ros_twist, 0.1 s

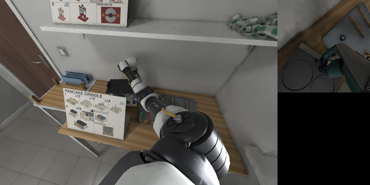R 513 -526 976, 35 30 -89, -67 -58 -46, 10, tips 14 36 125, 23 61 126, 5 61 125, -10 43 55, -22 41 51. Base. Head -49 46. Camera 47 -67 1555, 46 -52 -72, -75 -66 0

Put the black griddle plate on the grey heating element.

twist: {linear: {x: 0.003, y: -0.006, z: -0.016}, angular: {x: 0.00, y: 0.00, z: 0.00}}
gripper: {position: 0.000}
thumb: {thumb_x: 0.000, thumb_y: 0.000, thumb_z: 0.000}
index: {index_x: 0.000, index_y: 0.000, index_z: 0.000}
middle: {middle_x: 0.000, middle_y: 0.000, middle_z: 0.000}
ring: {ring_x: 0.000, ring_y: 0.000, ring_z: 0.000}
little: {little_x: 0.000, little_y: 0.000, little_z: 0.000}
cmd_vel: {linear: {x: 0.000, y: 0.000}, angular: {z: 0.00}}
head: {pan: 0.00, tilt: 0.00}
